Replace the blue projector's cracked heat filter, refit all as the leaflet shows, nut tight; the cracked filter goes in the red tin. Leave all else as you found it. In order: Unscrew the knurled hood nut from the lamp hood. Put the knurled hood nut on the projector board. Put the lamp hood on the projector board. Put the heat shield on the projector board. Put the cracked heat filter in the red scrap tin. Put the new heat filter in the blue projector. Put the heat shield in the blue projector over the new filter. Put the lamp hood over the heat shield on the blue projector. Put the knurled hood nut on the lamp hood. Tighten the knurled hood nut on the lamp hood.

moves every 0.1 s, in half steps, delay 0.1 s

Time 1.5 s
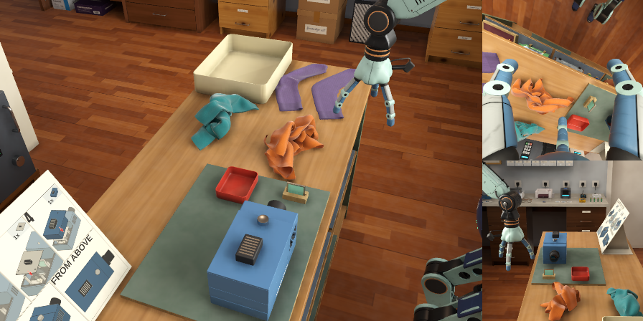C540 R582668506499600500455500411142t500418647i571541647m429541647e642557467

hold
B500501500
B501503500
B502507500
B502510500
B503513500
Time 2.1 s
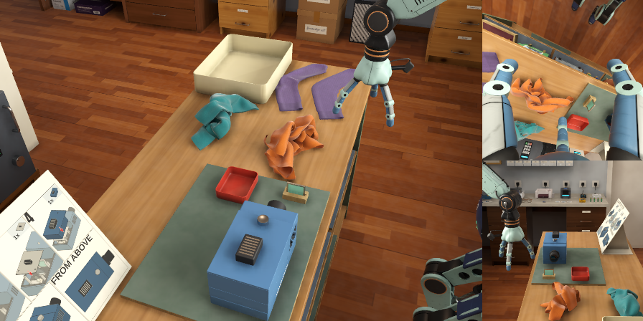C540 R581668505499600500455500411142t500418647i571541647m429541647e641557466

B504517499
B505520499
B506523499
B506525500
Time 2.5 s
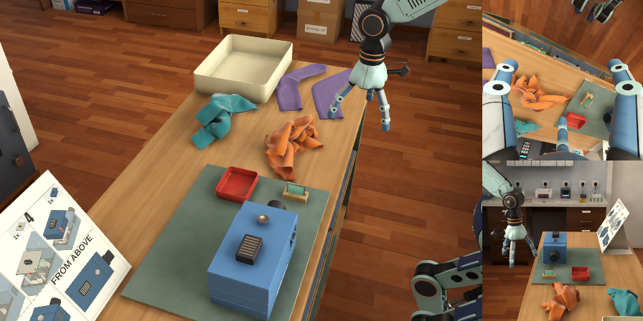C540 R577668500499600500455500411142t500418647i571541647m429541647e636557460

B506528500
B507530499
B508532499
B508534499
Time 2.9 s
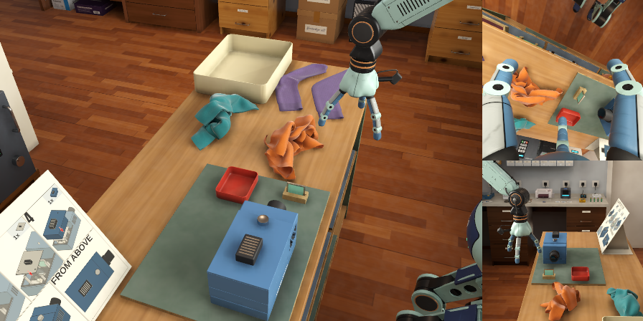C540 R569668491499600500455500411142t500418647i571541647m429541647e629557451

B508535499
B509537499
B509538499
B509539499
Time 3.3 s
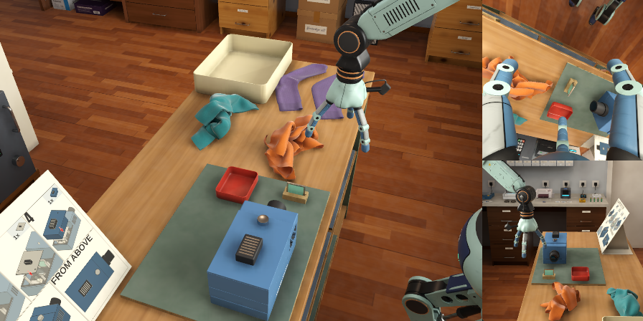C540 R559668479499600500455500411142t500418647i571541647m429541647e619557439

B510539499
B510539499
B509539499
B509538499
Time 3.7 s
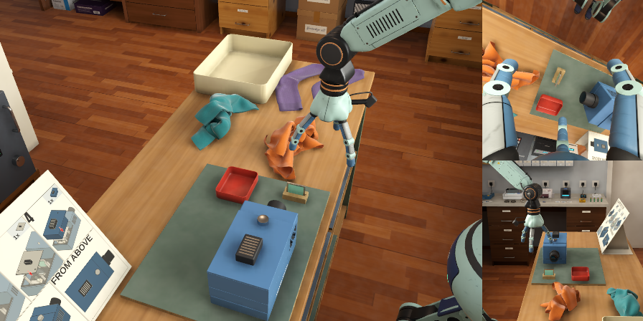C540 R548668465499600500454500411142t500418647i571541647m429541647e607557426

B509537499
B509537500
B508535500
B508534499
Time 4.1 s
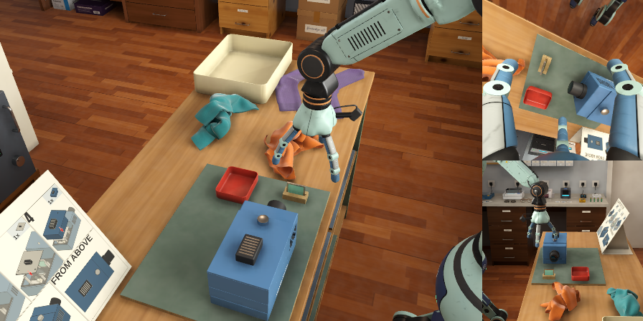C540 R537668453499600500454500411142t500418647i571541647m429541647e596557413

B508532499
B507530499
B507528499
B506525499
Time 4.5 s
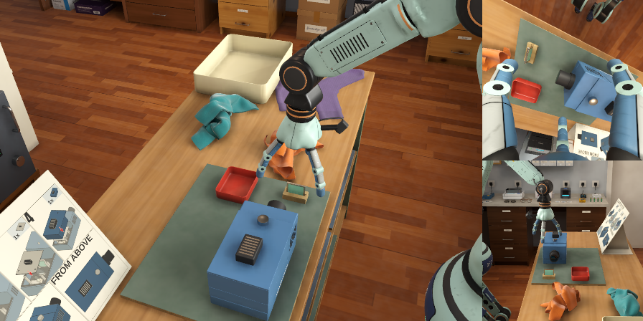C540 R527668442499600500454500411142t500418647i571541647m429541647e587557402

B505523500
B505520500
B504516500
B503513499
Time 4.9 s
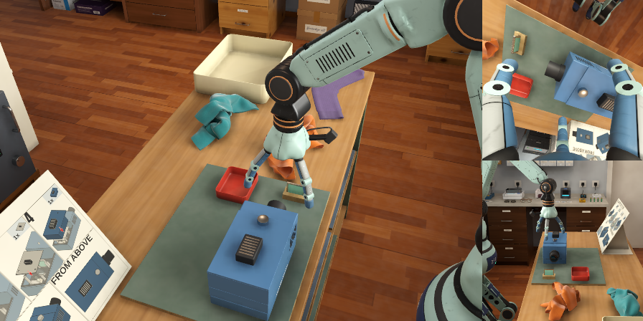C540 R521668434499600500454500411142t500418647i571541647m429541647e580557394

B502510499
B502507500
hold
hold
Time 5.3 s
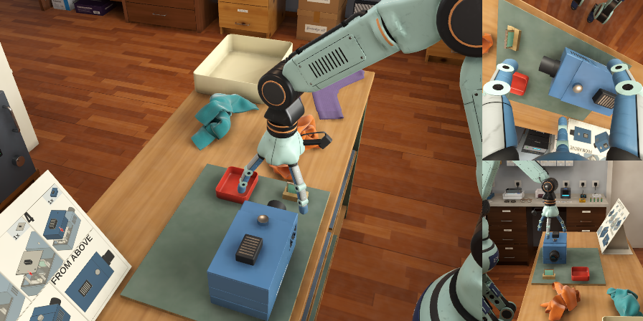C540 R518668430499600500454500411142t500418647i571541647m429541647e577557390

hold
hold
hold
hold
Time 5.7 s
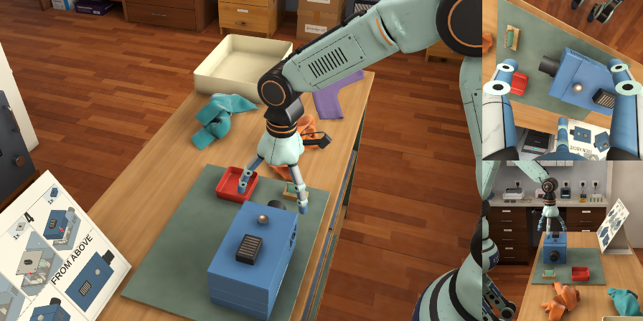C540 R518668431499600500454500411142t500418647i571541647m429541647e577557390

hold
R500498498500522500500t500507500i494497500m506497500
R497498496500546500500t500512500i490494500m510494500
R495498493500568500500t500511500i490494500m510494500
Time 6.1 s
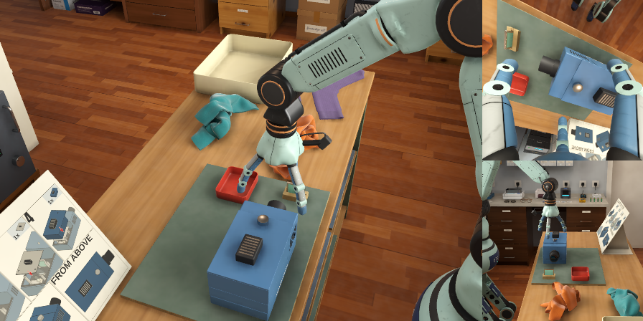C540 R518668430499600500448500415142t500419647i570540647m430540647e577557390

R493496493500586500500t500509499i491495499m509495499
R493496493500594500500t500506500i491495500m509495500
R492496491500596500500t500505500i490495500m510495500
R492496491500598500500t500506500i490494500m510494500
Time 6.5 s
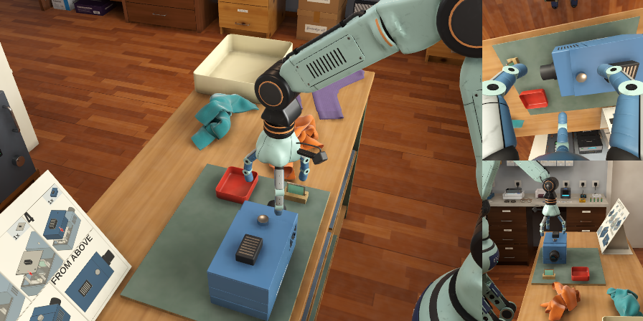C540 R516667429499600500409499459116t500433647i557533647m443533647e577556390

R494496491500598500500t500507500i490494500m510494500
R494496491500598500500t500508500i490494500m510494500
R492494491500596500500t500508500i490494500m510494500
R493494493500596500500t500508500i490494500m510494500
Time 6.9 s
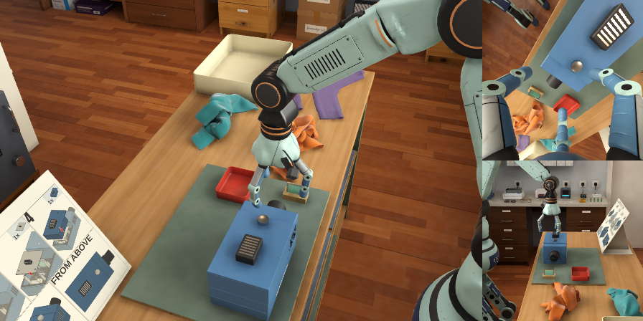C540 R515666427500600500405500532093t500441647i545526647m455526647e577556389

R493496493500596500500t500508500i490494500m510494500
R492498491500598500500t500508500i489494500m511494500
R494496491500600502500t500510500i489494500m511494500
R494496491500598502500t500512500i489494500m511494500
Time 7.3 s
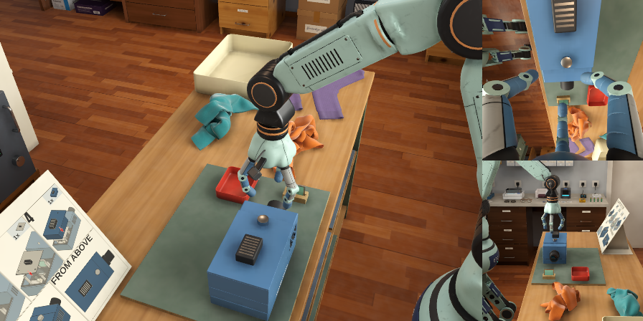C540 R513665425500600500451500587069t500450647i534519647m466519647e576557389

R494496491500598500500t500512500i495497500m505497500
R492496491500598500500t500512500i495497500m505497500
R493496493500598500500t500512500i497498500m503498500
R493496493500596500500t500504499i494496498m506496498
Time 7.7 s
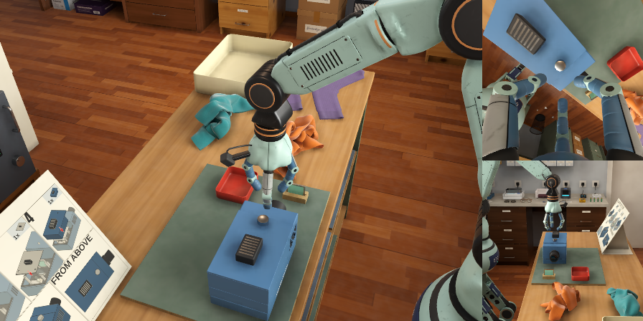C540 R512664423500600500523500597046t500464647i525514647m475514647e576556388

R492496491500596500500t500515494i478487489m522487489
R494496491500598500500t500505499i494497498m506497498
R494500491502596500500t500516494i484491491m516491491
R495514493502594500500t500497503i511507505m489507505
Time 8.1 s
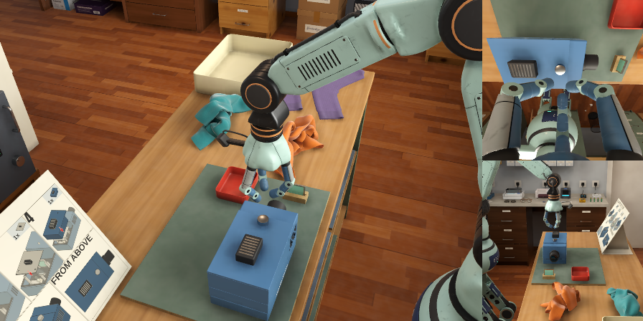C540 R510664422500600500582500557014t500478643i510506641m490506641e576556388

R495530495500592500500i511506505m489506505
R497540496500574500500
R498542498500552500500
R500528498500528500500
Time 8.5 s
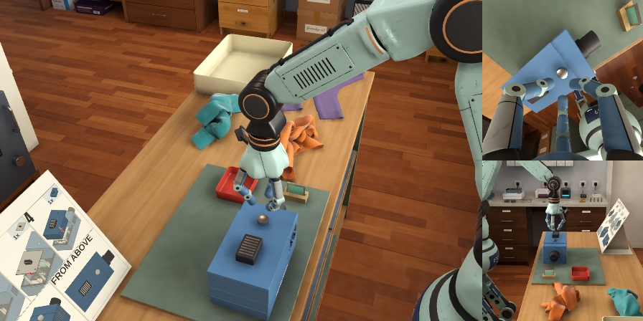C540 R509669420500600500600500496030t500476646i519511646m481511646e573558389

R502512500
R500502500
hold
hold
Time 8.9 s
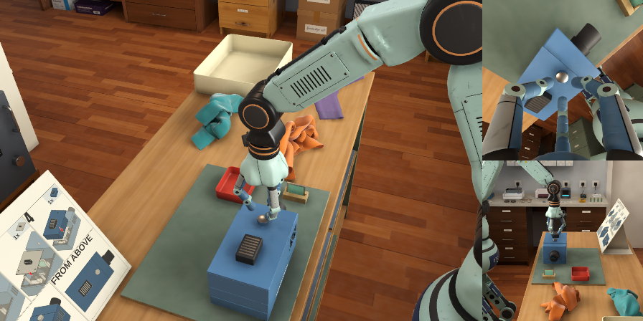C540 R509673420500600500599500484034t500475646i521512647m479512647e571559390

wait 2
R498522502500508500500
R496544503500514500500
R496548503500510500500
R498538502500506500500
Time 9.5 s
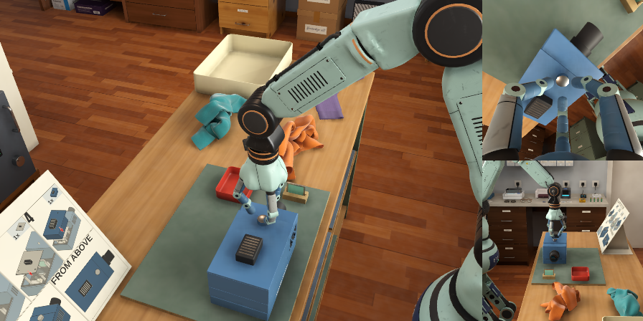C540 R509677421500600500598500478034t500475646i522512647m478512647e568560391

R502520500
R502506500
hold
Rt500505500i495497500m505497500
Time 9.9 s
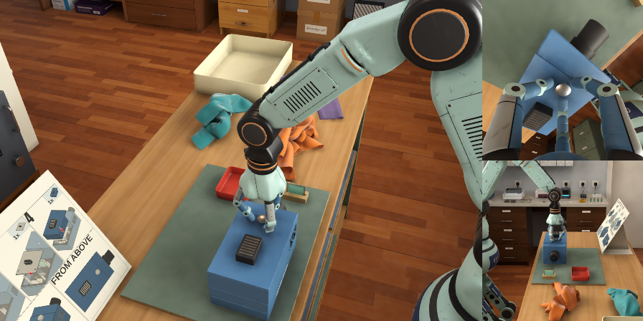C540 R509683421500600500597500476034t500475646i522512647m478512647e566562392

hold
hold
Rt500505500i495497500m505497500
Rt500505500i499500499m505497499
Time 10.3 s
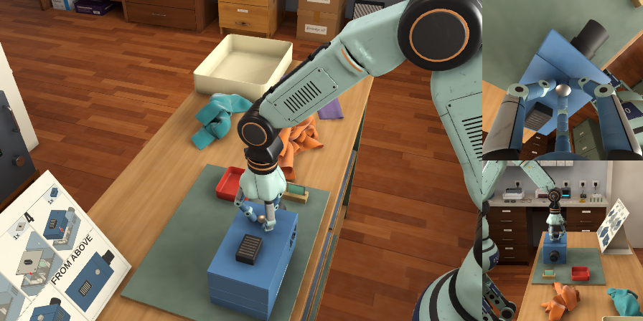C540 R509683421500600500597500476025t500480646i518510647m482510647e566562392

Rm501500499
Rt500504498i492496496m507496496
Rt500507496i487492494m512493494
Rt500508495i486491493m513492493
Rt500508496i487493494
hold
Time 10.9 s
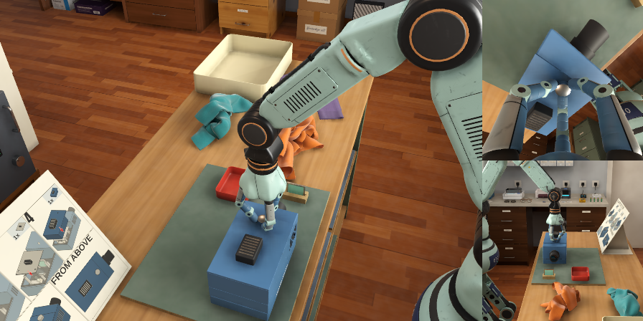C540 R509683421500600500597500476020t500482646i517509646m484509646e566562392

Ri486494494m513494494
hold
Rt500509496i486493493
Rm514493493
Ri485492493
hold
Rt500510495i485492492m515493492
Rm515492492
Ri484492491
Rm516492492
R500496500500476500500t500510495i483492491
R500496500500430500500t500511495m517492491
R500498500500400502500i483491491
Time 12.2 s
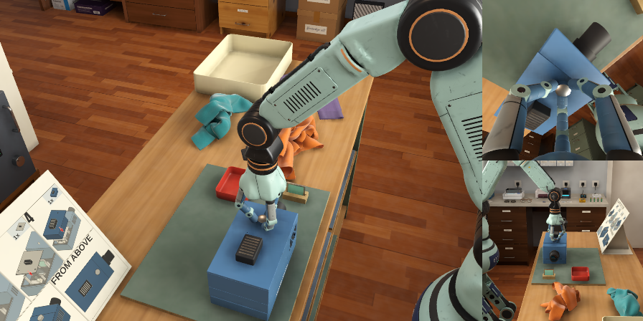C540 R509683421500600500599500490020t500483646i516509647m484508647e566562392

R500498500500390502500
R500496500500388500500
R500496500498388500500
R500498500498390500500
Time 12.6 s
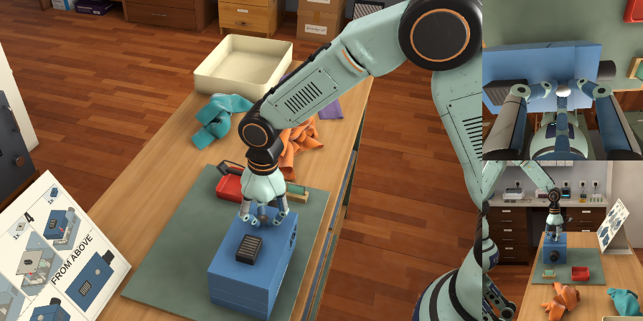C540 R509683421500600500575500566020t500483646i515510647m484508647e566562392

R500496500500388500500
R498496500500390500500
R498498502498390500500
R498498502498390500500i484490491m519494491
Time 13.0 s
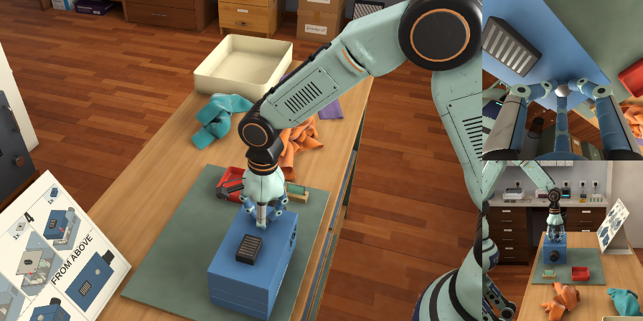C540 R509683421500600500501500600020t500483646i515509647m483508647e566562392

R498496500500390500500
R498496500500388500500
R498498500498388500500
R498498500498388500500
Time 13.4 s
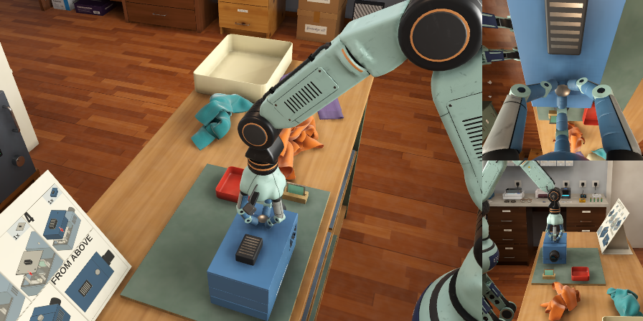C540 R509683421500600500427500568020t500482646i515509646m484508647e566562392

R498496500500390500500
R498496500500388500500
R498498500498390500500
R498498500498390500500
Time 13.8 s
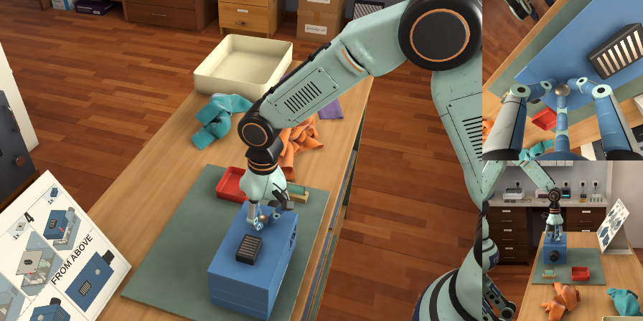C540 R509683421500600500400500491020t500482646i516508647m484508646e566562392

R498496500498388500500
R498496500500388500500
R498498500500390500500
R498498498498388500500
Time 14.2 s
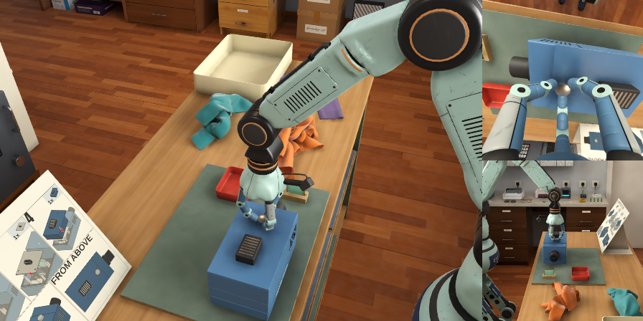C540 R509683421500600500439500421020t500482646i516508647m485508646e566562392

R500496500498388500500
R500496500500388500500
R500496500500390500500
R500496500498390500500
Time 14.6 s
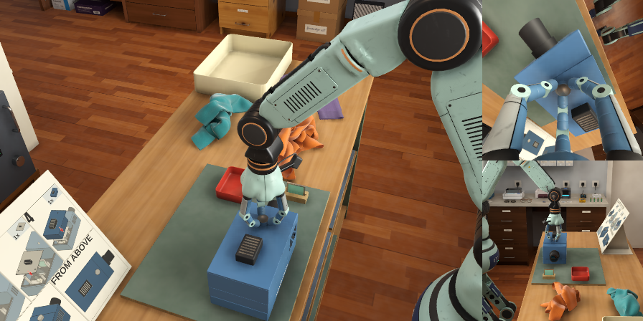C540 R509683421500600500518500402020t500482646i517508647m485509646e566562392

R500498500498388500500
R500498500500414500500
R500496500500458500500
hold
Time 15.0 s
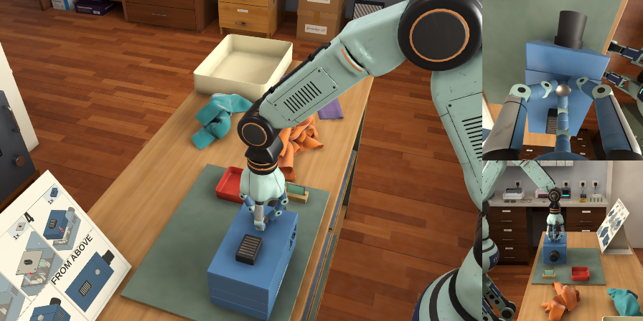C540 R508683421500600500577500436019t500483646i516509647m485509647e566562392

Ri482492490
hold
R500498500500502500500t500506498i490496496m509496496
R500498500500506500500t500499500i500499500m500499500
R500498500500522500500t500498500i502501500m498501500
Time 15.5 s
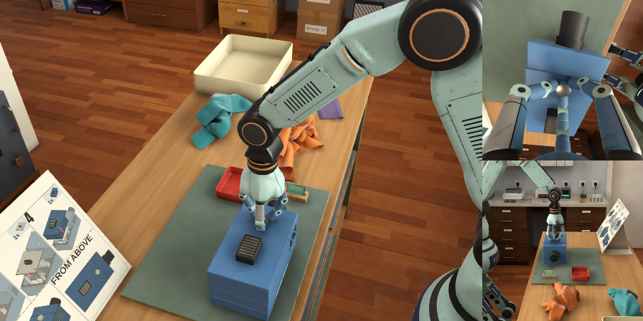C540 R508683421500600500577500436020t500483646i517509647m485509647e566562392

R500498500500546500500t500496500i503502500m497502500
R500500500502570500500t500496499i503502499m497502499
R500500500502592500500t500497500
R500500500500606500500t500499500m498501500
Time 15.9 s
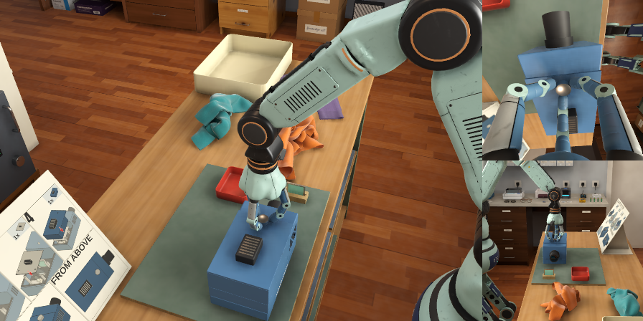C540 R508682421500600500545500411028t500478646i520511647m482511647e566562392

R500500500500610500500
R500500500500612500500t500499500i500501500
R500500500502610500500t500499501
R500500500502612500500
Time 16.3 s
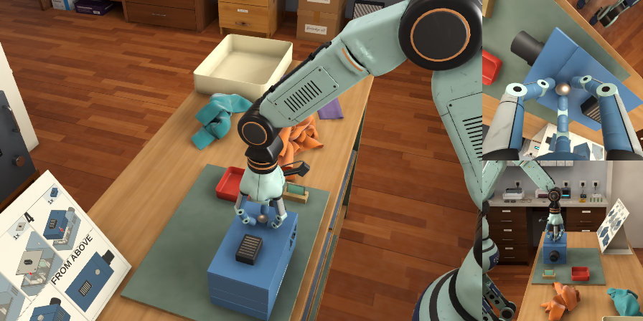C540 R508682421500600500465500406030t500477646i521511647m480512647e566562392

R500500500500612500500
R500500500500610500500
R500500500500610500500
R500500500500610500500
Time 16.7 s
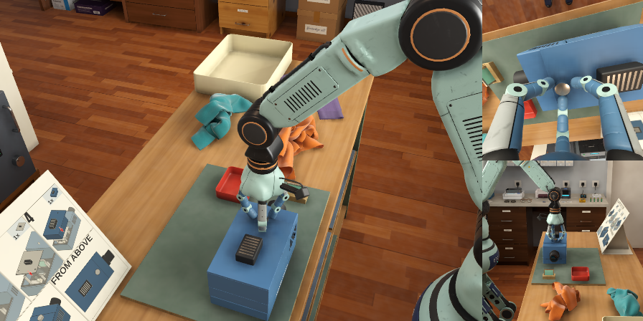C540 R508682421500600500407500464031t500477647i521512647m480512647e566562392

R500500500500610500500
R500500500500610500500
R500500500502610500500
R500500500502612500500
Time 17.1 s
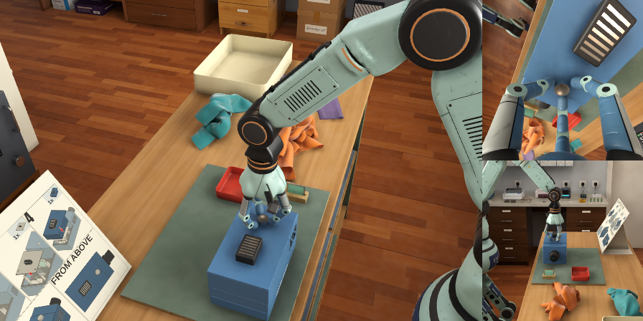C540 R508682421500600500410500544031t500477647i521512647m480512647e566562392

R500500500500612500500
R500500500500612500500
R500500500500610500500
R500500500502610500500
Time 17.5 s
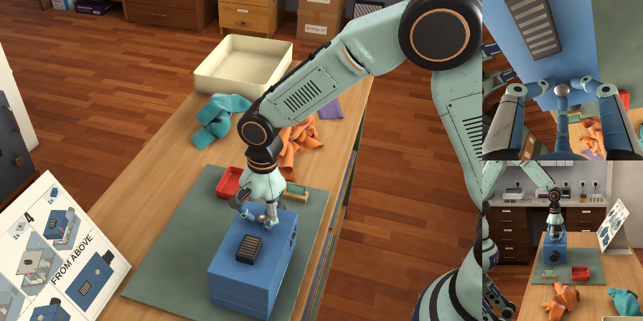C540 R508682421500600500473500596031t500477647i521512647m480512647e566562392

R500500500502612500500
R500500500502610500500
R500500500500610500500
R500500500500610502500
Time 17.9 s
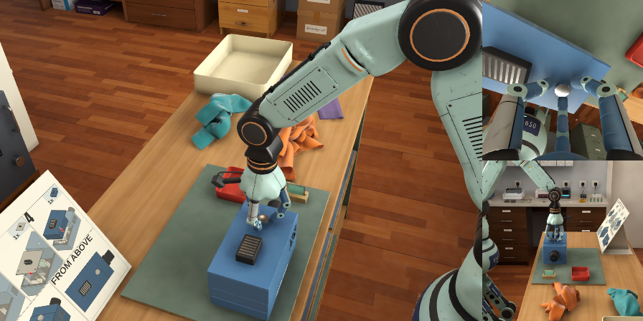C540 R508682421500600500553500585031t500477647i521512647m480512647e566562392

R500500500502612500500
R500500500502610500500t500506500i495497500m504497500
R500500500502610500500
R500500500500592500500t500506500m505497500
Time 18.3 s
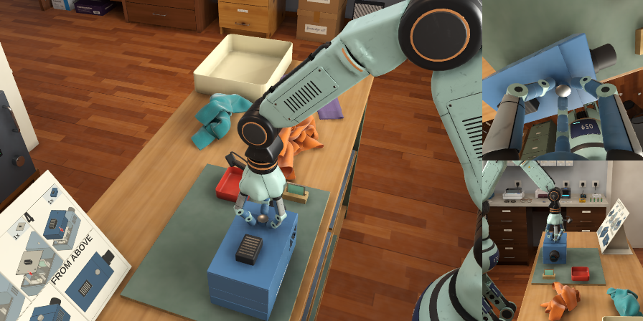C540 R508682421500600500599500517027t500479647i519511647m481511647e566562392

R500500500500562500500t500506500i495497500m501500500
R500500500500508500500t500504498i495498498m504497498
R500500500500444500500t500507496i490496495m509493495
R500500500500404500500t500508495i488494493m512491493
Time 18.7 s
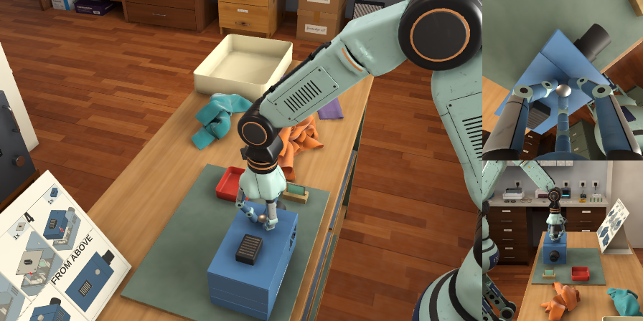C540 R508682421500600500600500491022t500483647i517509648m483511647e566562392

R500500498500392500500t500507496i491495495m511493494
R500498498500388500500t500508496i491494495m513493494
R502498500498386500500t500509496i490493494m514493493
R502498500498388500500i489493494
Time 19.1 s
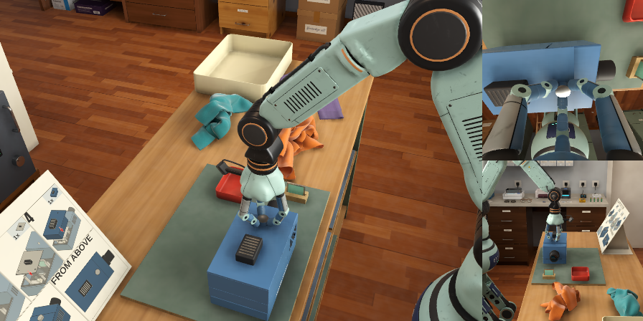C540 R508683421500600500575500566020t500483646i515509646m483510647e566562392

R500498500500390500500
R500496500500388500500
R500496500498388500500m513492493
R500498502498390500500
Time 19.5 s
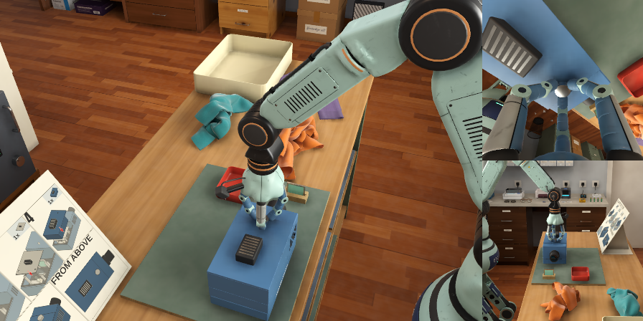C540 R508683421500600500502500600020t500483646i515509646m483510647e566562392

R500498502500388500500
R500498502500388500500
R498498502500390500500
R498496502500388500500
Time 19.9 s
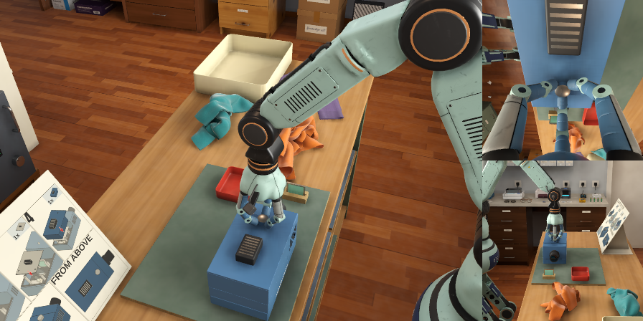C540 R509683421500600500427500569020t500482647i515508646m483509646e566562392

R498496502500388500500
R498498502500388500500
R498498502498390500500
R498498502498388500500
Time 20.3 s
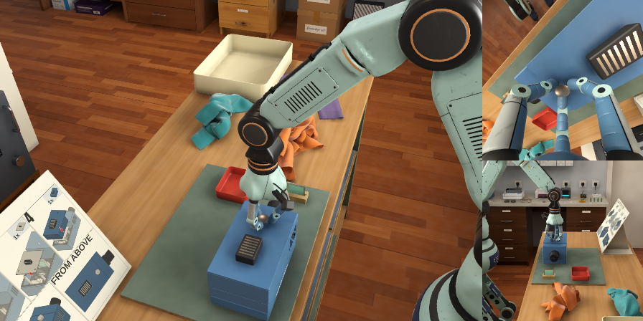C540 R509683421500600500400500491020t500482647i515508646m484509646e566562392

R498498500500390500500
R498496500500392502500
R496496501500388502500
R496498501500390500500
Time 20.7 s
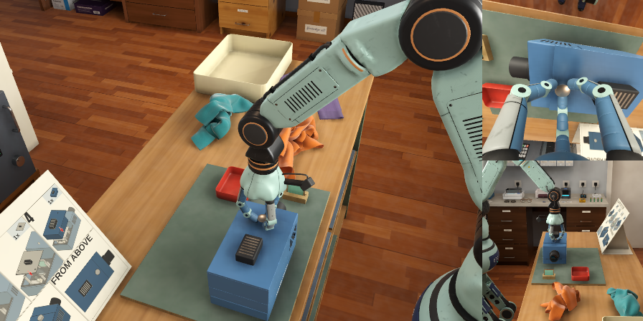C540 R509682421500600500439500421020t500482647i516508646m484509646e566562392

R496498501500388500500
R498498500498388500500
R498496500498388500500
R498496500500388500500
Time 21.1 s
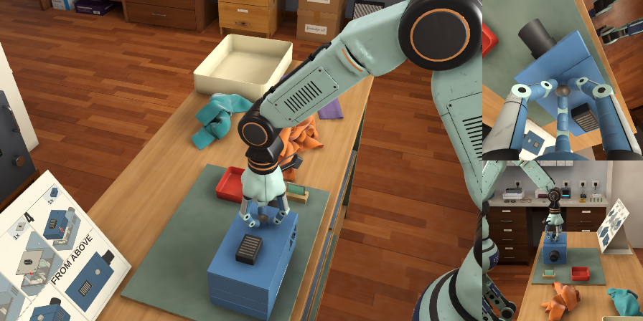C540 R509682421500600500519500402020t500482647i516508646m484509646e566562392

R498498498500390500500
R498498498498414500500
R498498498498456500500
hold
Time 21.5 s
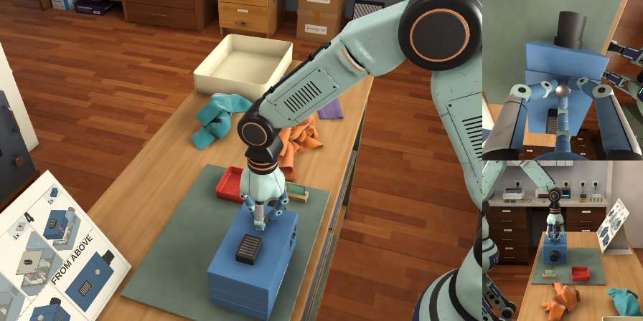C540 R509682421500600500577500436020t500483646i516509646m484510646e566562392

Rt500510496m511491494
hold
R500498498500504500500t500505498i494497497m506496497
R500498498500508500500t500499500i500499500m501500500
R500498498500524500500t500497500i502501500m499501500
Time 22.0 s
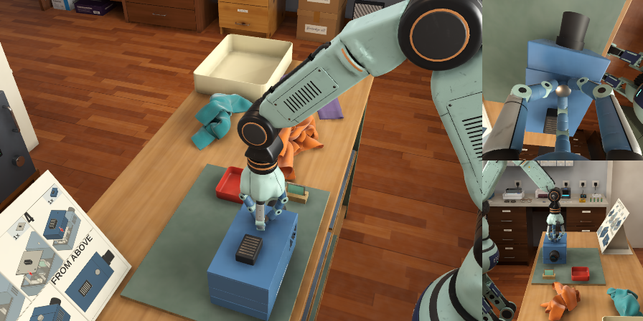C540 R509682421500600500578500437020t500483646i516509646m484509647e566562392

R500498500500546500500t500496500i503502500m496502500
R500498500500572500500t500497500
R500500500500594500500
R500500500502608500500t500498500i501501500m499501500
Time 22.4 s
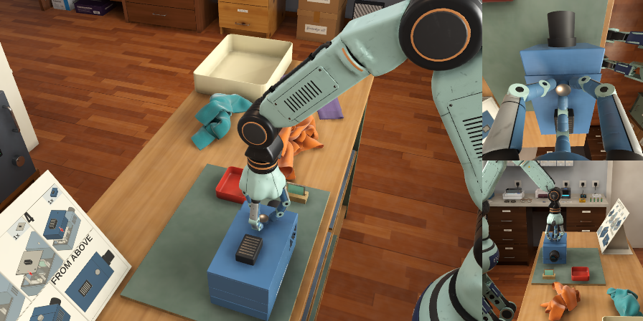C540 R508682421500600500553500415027t500479647i520510647m481511647e566562392

R500500500502612500500
R500500500500612500500
R500500500500608500500i500501500
R500500500500610500500
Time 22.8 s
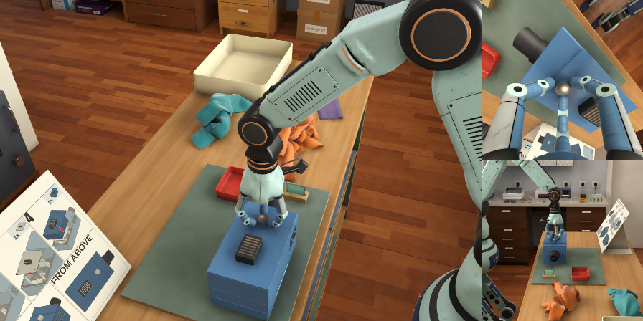C540 R508682421500600500474500403030t500477647i520511647m480512647e566562392

R500500500500610500500
R500500500500610500500
R500500500502610500500
R500500500502610500500
